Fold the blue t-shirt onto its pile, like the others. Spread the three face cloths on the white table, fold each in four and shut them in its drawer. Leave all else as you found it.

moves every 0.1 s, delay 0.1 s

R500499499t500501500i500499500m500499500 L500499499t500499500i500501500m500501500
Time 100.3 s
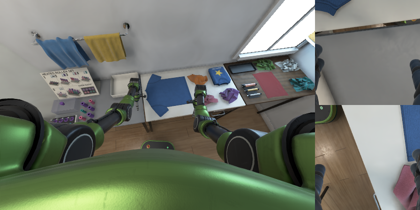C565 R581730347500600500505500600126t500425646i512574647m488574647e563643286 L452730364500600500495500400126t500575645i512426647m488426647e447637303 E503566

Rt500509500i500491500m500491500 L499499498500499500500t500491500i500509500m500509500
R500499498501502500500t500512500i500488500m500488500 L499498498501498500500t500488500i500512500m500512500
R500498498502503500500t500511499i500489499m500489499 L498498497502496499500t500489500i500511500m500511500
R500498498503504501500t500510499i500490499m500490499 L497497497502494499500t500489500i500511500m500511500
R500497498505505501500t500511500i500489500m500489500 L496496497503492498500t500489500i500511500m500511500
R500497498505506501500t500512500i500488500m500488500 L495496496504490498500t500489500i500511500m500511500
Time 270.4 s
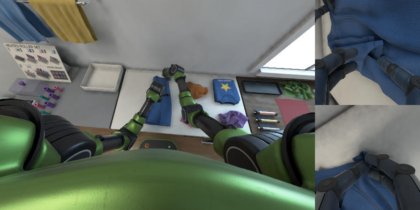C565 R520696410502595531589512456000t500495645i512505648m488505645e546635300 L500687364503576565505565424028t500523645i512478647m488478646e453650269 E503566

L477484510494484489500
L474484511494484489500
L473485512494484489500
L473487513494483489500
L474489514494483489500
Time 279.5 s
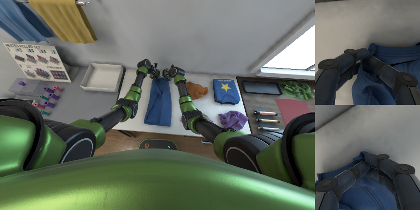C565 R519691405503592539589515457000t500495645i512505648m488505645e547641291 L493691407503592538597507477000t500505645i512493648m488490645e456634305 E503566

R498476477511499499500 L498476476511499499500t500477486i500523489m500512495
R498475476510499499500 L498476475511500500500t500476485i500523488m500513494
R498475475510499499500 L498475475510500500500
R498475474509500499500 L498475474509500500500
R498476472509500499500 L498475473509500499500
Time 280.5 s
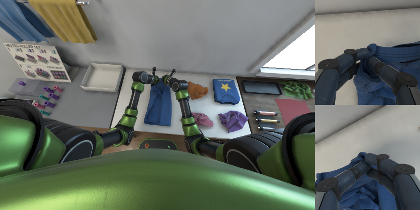C565 R518669384504577564591524466000t500495645i512505648m488504645e551651260 L492669385504577564598511481000t500505645i512493648m488491644e449649273 E503566

R498478470506500499500 L498477470507500500500t500481489i500519490m500509496
R498478469506499499500 L498477469506500500500t500487493i500515493m500504498
R498478468506499499500 L498478468505500500500t500488494i500513494m500503499
R497479468505500500500 L497479468505500500500m500503499
R497480469505500500500 L497480469505500500500
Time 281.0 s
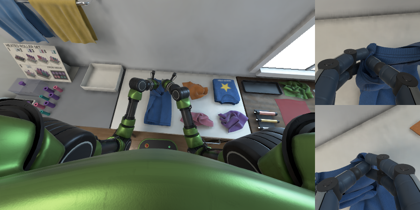C565 R517659371504570572592526469000t500496644i512505648m488503644e554652247 L491659372504570571598513482000t500505645i512493648m488490645e446652260 E503566

R498482471504500500500 L498482471504500499500
R498485474503500499500 L498485475503500499500
R499488478502500499500 L498488478503500500500
R499491484502500499500 L499491483
R499493488 L499493488
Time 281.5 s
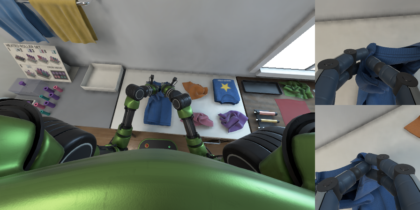C565 R515651358505565576592527471000t500496644i512505648m488502644e558651236 L490651360505565576598513483000t500505645i512492648m488490645e442652249 E503566

R499495493501500500500 L499496493
hold
hold
L500499499
hold
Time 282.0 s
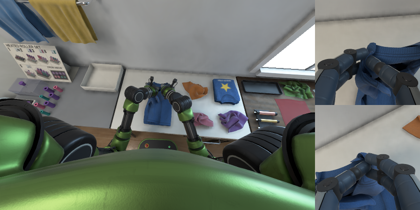C565 R515649356505564576592527471000t500496644i512505648m488502644e559651234 L489649357505565576598513483000t500505645i512492648m488490645e441652247 E503566

hold
hold
R500500499
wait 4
R500500500
R500499501 L500499500 B499500500
R500499502 L500499502 B497500500
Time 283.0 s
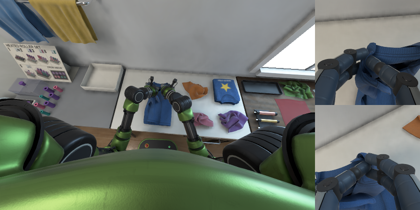C565 R515650356505564576592527471000t500496644i512505648m488502644e559651234 L489649357505565576598513483000t500505645i512492648m488490645e441652247 E503566

R500499503 L500499504 B496500500
R501499504 L501499504 B495500500
R501499506 L501499506 B494501500
R501500507 L501500507 B492501500
R500499509 L500500509 B491500500
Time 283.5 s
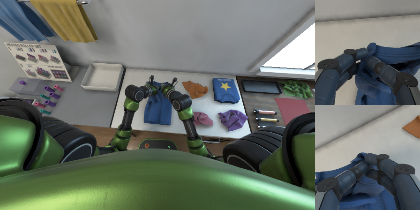C565 R515650358505564576592527471000t500496644i512505648m488502644e558651236 L490649359504565576598514483000t500505645i512492648m488490645e442652249 E503566

R501499510 L500499510 B491500500
R502499511 L501499511 B490501500
R502500512 L502499512 B488501500
R501499513 L501499513 B488500500
R501499513 L501499513 B487500500
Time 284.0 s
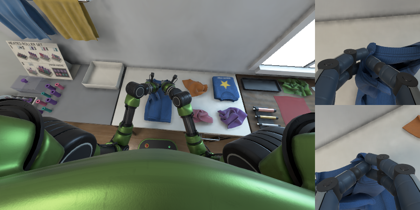C565 R516650363505564576592527471000t500496644i512505648m488502644e556652240 L490649364504565576598514483000t500505645i512492648m488490645e444652253 E503566

R502499515 L502499515 B486501500
R502499516 L502499516 B486501500
R501499517 L501499517 B485501500
R501500518 L501500518 B484501500
R502499518 L501499518 B484501500
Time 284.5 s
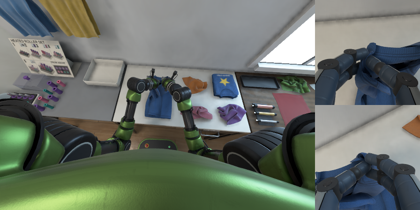C565 R517650370505564576592527471000t500496644i512505648m488502644e554652246 L491649372504565576598513483000t500505645i512492648m488490645e446652260 E503566

R502499517 L501498517 B484500500
R501499518 L502499518 B484500500
R502499519 L502499519 B484501500
R502499519 L502499519 B483501500
R501499519 L501500519 B483501500
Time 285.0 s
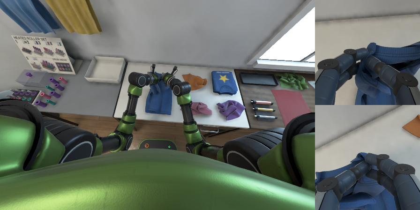C565 R517650379505564576592527471000t500496644i512505648m488502644e551652254 L491649380505565576598514483000t500505645i512492648m488490645e448650268 E503566

R501499518 L501499518501499500500 B483501500
R502499518 L501499518 B484501500
R502499518 L502499518 B484501500
R502499519 L502499518 B484501500
R502499518500499500500 L502499518 B484501500
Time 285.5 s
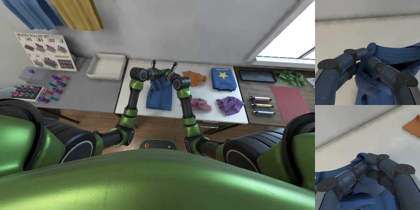C565 R518650388505564576592527471000t500496644i512505648m488502644e550651262 L492649389504564577598514484000t500505645i512492648m488490645e450649275 E503566

R502498517 L501499516 B485500500
R502499515 L501499516 B486500500
R502499515 L502499515 B487501500
R502500515 L502499515 B487501500
R500499514 L501499513 B488501500
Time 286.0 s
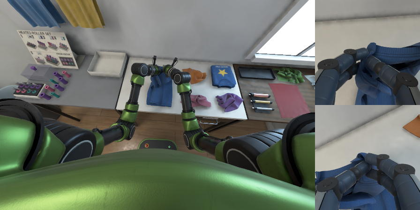C565 R519650396504564576592527472000t500496644i512505648m488502644e549649269 L493649398504564577598514484000t500505645i512492648m488490645e452647282 E503566

R500499512 L500498512 B489501500
R501499511 L501499511 B490500500
R501499510 L501499511 B490500500
R502499509 L501499509 B491500500
R501499508 L500499507 B493501500
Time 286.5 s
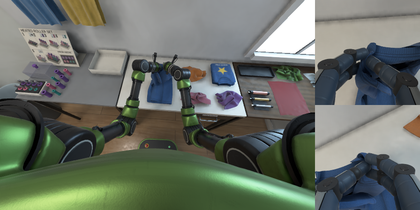C565 R519650402504564576592527472000t500496644i512505648m488502644e548648274 L494649403504564577598514484000t500505645i512492648m488490645e453645287 E503566

R500499506 L500499506 B494500500
R500500505 L500500506 B495500500
R501499504 L501499504 B497500500
L501499502 B498501500
R500499501
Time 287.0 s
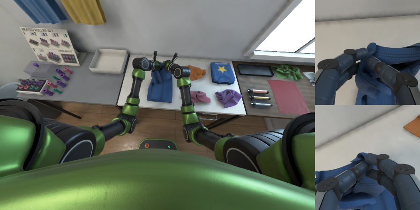C565 R520650405504564576592527472000t500496644i512505648m488502644e548647277 L494649407504564577598514484000t500505645i512492648m488490645e454644290 E503566

hold
hold
hold
hold
hold
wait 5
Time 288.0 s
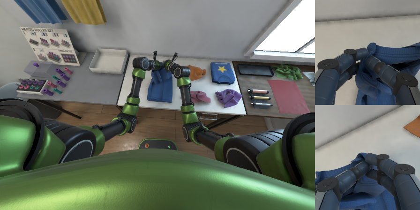C565 R520650406504564576592527472000t500496644i512505648m488502644e548646278 L494649407504564577598514484000t500505645i512492648m488490645e454643290 E503566

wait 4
R500500496 L500500497
R500501494 L500502494
R500503490501500500500 L499504489
R499505486 L499506486501500500500
R499508482 L499508483
R499510479501499499500 L499510480501500500500
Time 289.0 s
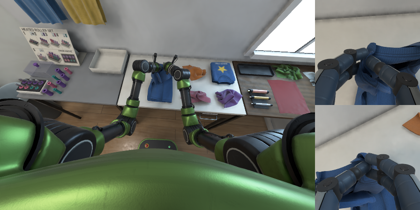C565 R519651402504564577592528472000t500496644i512505648m488502644e548648274 L494651403504564577598514484000t500505645i512492648m488490645e453645286 E503566

R499512477 L498512477501500500500
R498514475502500499500 L498514474502500500500
R498515473 L498515473
R498516473 L498516473
R499516473501500500500 L498516474501500500500
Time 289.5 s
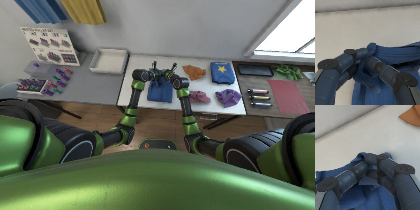C565 R519657392505562578592527473000t500496644i512505648m488502644e550650263 L493657393504562578598514484000t500505645i512492648m488490645e450649275 E503566

R499517474 L498517474
R498518474 L498517475
R498518475 L498517475
R498519475 L499518475
R499519475 L499519475
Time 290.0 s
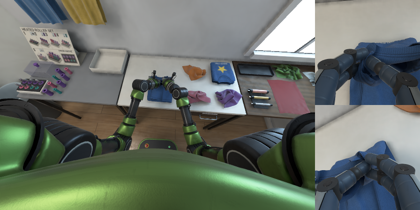C565 R518666380505562579592527473000t500496644i512505648m488502644e553652251 L492666382504562579598514484000t500505645i512492648m488490645e447651263 E503566

R498519475 L498519475
R498520476 L498520476
R498521477 L498521476
R498521477 L498522477
R498521477 L498522476
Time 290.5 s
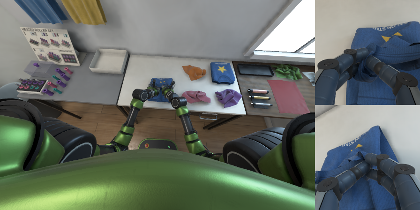C565 R517675370505562579592527473000t500496644i512505648m488502644e556652240 L491675371504562579598514484000t500505645i512492648m488490645e443652251 E503566

R498522476 L498522476
R498522476 L498522477
R498522477 L498521478
R499520479 L499520479
R499518481 L499518481
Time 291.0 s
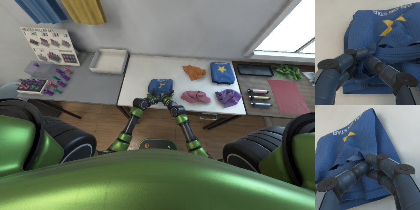C565 R516685360505562578592527473000t500496644i512505648m488502644e560650231 L491685361504562579598514484000t500505645i512492648m488490645e439651241 E503566

R499515484 L499516483
R499513486 L499513486
R500510490 L499510489
R500507493 L500507493
R500504495 L500503496
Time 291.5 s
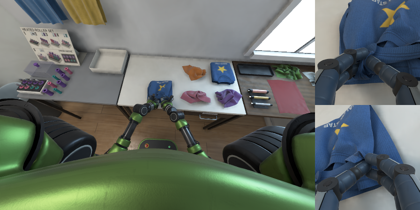C565 R516691354505562579592527473000t500496644i512505648m488502644e562649226 L490692355504562579598514484000t500505645i512492648m488490645e436650236 E503566

hold
hold
L500500499
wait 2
R500500498 L500500498501500500500
R499500497501499499500 L499500496
R499500494 L499500493
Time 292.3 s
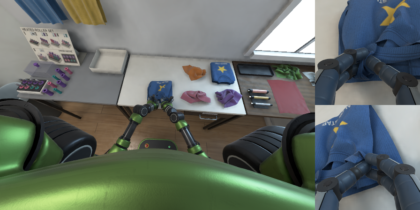C565 R516692353505562578592527473000t500496644i512505648m488502644e563649226 L490692354504562579598514484000t500505645i512492648m488490645e435650235 E503566

R499500492502499498500 L499500492501500499500
R500500490502499498500 L500500490502500500500
R500501488502498498500 L499501488503500500500
R499501486502498498500 L499501486
R499501486502498498500 L499502486502501500500
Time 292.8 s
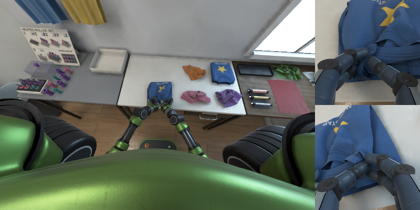C565 R516693349505560580594525476000t500496644i512505648m488502644e565648223 L490693351504560580598514485000t500505645i512492648m488490645e433649232 E503566

R499501486503498498500 L500501486502500500500
R499502486503498497500 L499502486503500500500
R499502486 L499501486503500499500
R499502486502499497500 L499502485
R499502485502499498500 L500502486502500500500
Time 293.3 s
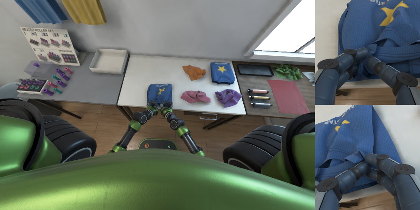C565 R516693343504557582595522480000t500496644i512505648m488502644e568646219 L490694345504557582598515485000t500505645i512492648m488490645e429647227 E503566

R499502486502498498500 L499502486503500500500
R500502486502498498500 L499502486
R499502486502498497500 L499502485502500500500
R499502486502499497500 L500503485502500500500
R499502486502499497500 L499503486503500500500
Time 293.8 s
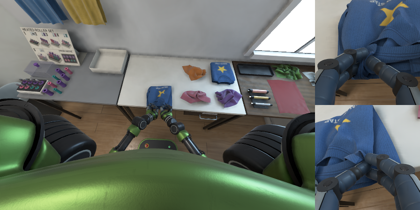C565 R515694337504554584597519483000t500496644i512505648m488503644e573644216 L489694339504554584598515485000t500505645i512492648m488490645e424645223 E503566

R500502486502499498500 L499503486
R499502487502499498500 L499502487502501500500
R499502488502499498500 L500502489
R499502490 L500502491502500500500
R499501493501499499500 L500501493
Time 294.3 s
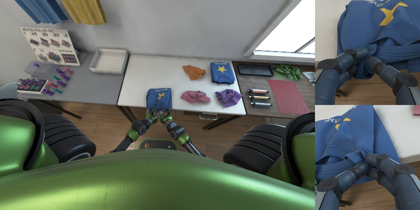C565 R515695331505551586598516485000t500496644i512505647m488503644e578643215 L489695333505551586598515485000t500505645i512492648m488490645e419643220 E503566

R499501495 L500501495
L500500497
L500500498
R500500499
hold
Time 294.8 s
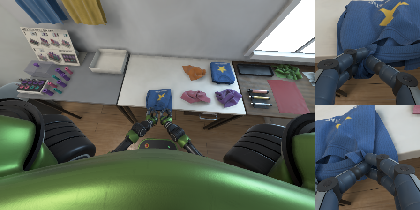C565 R515696329504550586598516486000t500496644i512505647m488503644e580642214 L489696331505550587598515486000t500505645i512492648m488490645e417642220 E503566

hold
hold
hold
hold
R500500500
L499500501
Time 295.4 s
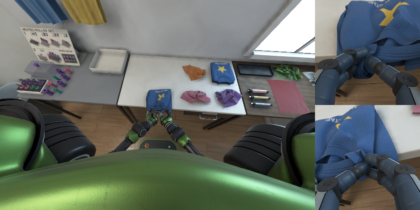C565 R515696329504550586598516486000t500496644i512505647m488503644e580642214 L489696330505550587598515486000t500505645i512492648m488490645e417642220 E503566

hold
hold
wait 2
R501500500t500520488i500480489m500489494 L499500500t500490495i500512495m500503499
R503500500500501499500t500506495i500493495m500500499 L497500500t500501498i500502497m500497500
R505500499t500487500i500512499m500516502 L495500500t500515500i500488498m500488501
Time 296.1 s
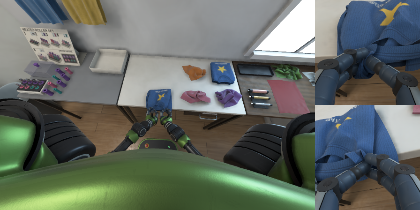C565 R515696329504550586598516486000t500496644i512505647m488503644e580642214 L489696331505550587598515486000t500505645i512492648m488490645e417642220 E503566

R506500499t500477502i500521500m500523503 L494500500t500522501i500482499m500485502
R507500499t500475503i500522500 L494500500t500520501i500482500
R507500500t500486501i500514500m500512501e496497493 L494500500t500511500i500489500
R506500500t500495500i500505500e495498493 L494500500i500496500
R505499501e495499493 L495500500
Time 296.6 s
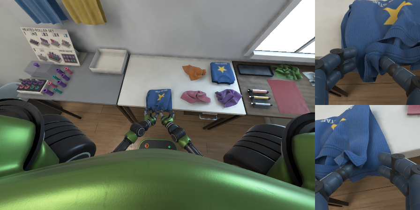C565 R518696329506550586598514485035t500473646i512526647m488524647e579641213 L486696331505550586598515486035t500527645i512475646m488475647e418641218 E503566

R503499501501499501500e496499495
hold
L499499500
hold
hold
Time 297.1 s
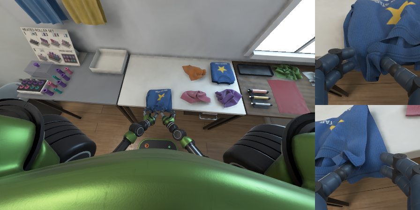C565 R519696329505550587598515486037t500472645i512527647m488526647e578641211 L485696331505550587598515486036t500528645i512474646m488474647e419641217 E503566

L500500500 B499500500
B490500500
B476500499
B462500498
B453500497
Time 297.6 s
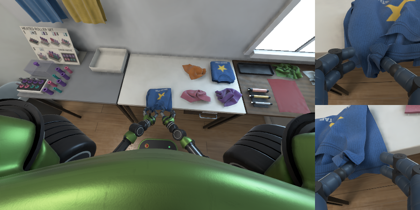C566 R519696328505550586598515486037t500472645i512527647m488526647e578641208 L485697329505551586598515486036t500528645i512474646m488474647e419641214 E503566

B453500497
B462500498
B477500499
hold
hold
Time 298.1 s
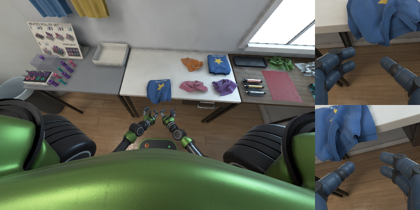C565 R519695331505549587598515486037t500472645i512527647m488526647e578641215 L485695333505549587598515486036t500528645i512474646m488474647e419641220 E503566

hold
hold
hold
hold
hold
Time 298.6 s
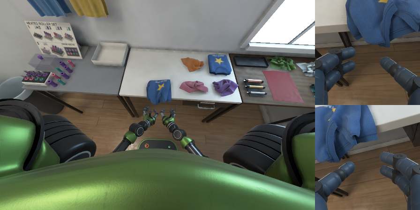C565 R519696329505550587598515486037t500472645i512527647m488526647e578641211 L485696331505550586598515486036t500528645i512474646m488474647e419641216 E503566

hold
hold
hold
hold
hold
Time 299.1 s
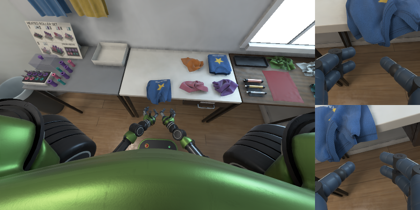C565 R519696329505550587598515486037t500472645i512527647m488526647e578641211 L485696331505550586598515486036t500528645i512474646m488474647e419641216 E503566

R501500500500499499500t500499500i500501500m500502500 L499500500500501501500t500502500i500498500m500497500
R502500500500498497500t500490500i500510500m500510500 L498500500501502502500t500506500i500493500m500493500
R503500500501496495500t500482500i500518500m500518500 L497501500501503504500
R503500499501495493500t500483500i500517500m500517500 L496501499502504505500
R504501499501493491500t500490500 L494501500502505507500
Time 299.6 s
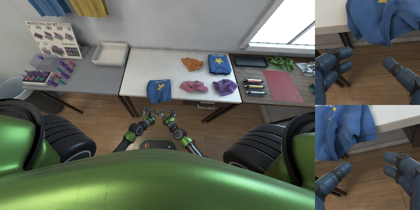C565 R519696329504549587599512488054t500464646i512535647m488535647e577641210 L484696331505549587597518484046t500532645i512469647m488469647e419641216 E503566

R505502499501492490500 L493502500502506508500
R507502499501491488500 L492502500503508510500
R507502499502490486500 L492502500503509511500
R507503500502488484500 L492503501504510512500
R507504500502488484500 L492503501504510512500
